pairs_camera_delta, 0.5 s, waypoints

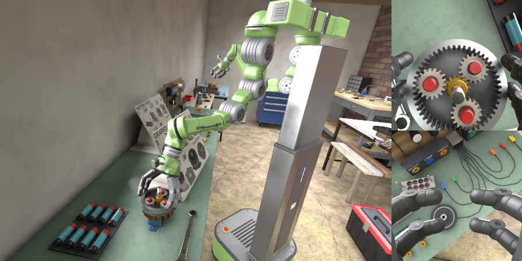R 149 -416 1564, -51 54 67, 68 -22 70, 27, tips 18 -21 131, 18 21 130, -18 21 131, -18 -22 131. L -133 231 687, -31 95 -9, -86 -24 44, 98, tips 19 57 146, 18 -57 147, -18 -65 145, -18 66 145. Base. Camera 564, 8 -93 -36

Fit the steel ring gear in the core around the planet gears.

R: position x=+0 y=+0 z=+0 grip=+1 thumb thumb_x=+0 thumb_y=+0 thumb_z=+0 index index_x=+0 index_y=+0 index_z=+0 middle middle_x=+0 middle_y=+0 middle_z=+0 ring ring_x=+0 ring_y=+0 ring_z=+0 | L: position x=+0 y=+4 z=+2 grip=+1 thumb thumb_x=+0 thumb_y=+0 thumb_z=+1 index index_x=+0 index_y=+0 index_z=+0 middle middle_x=+0 middle_y=+49 middle_z=-2 ring ring_x=+0 ring_y=-51 ring_z=-2 | base forward=+0 left=+0 turn_left=+0.0
